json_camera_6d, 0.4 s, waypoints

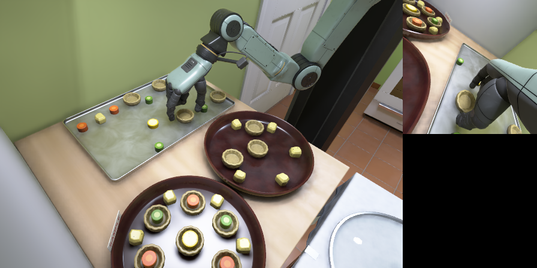R -48 -67 725, -10 71 70, -83 33 -45, 46, tips 19 11 149, 19 101 150, 8 52 89, -14 49 80. Base. Camera 511, 7 -70 -71
{"arm": {"position": [-0.048, -0.067, 0.725], "rotation": [0.551, 0.621, -0.557, -0.829, 0.329, -0.453], "gripper": 0.046, "thumb": [0.019, 0.011, 0.149], "index": [0.019, 0.101, 0.150], "middle": [0.008, 0.052, 0.089], "ring": [-0.014, 0.049, 0.080]}, "base": [0.000, 0.000, 0.000]}

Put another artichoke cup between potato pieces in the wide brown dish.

{"arm": {"position": [-0.049, -0.061, 0.732], "rotation": [0.551, 0.622, -0.557, -0.829, 0.327, -0.455], "gripper": 0.036, "thumb": [0.020, 0.018, 0.149], "index": [0.019, 0.093, 0.150], "middle": [0.008, 0.052, 0.089], "ring": [-0.014, 0.048, 0.079]}, "base": [0.000, 0.000, 0.000]}
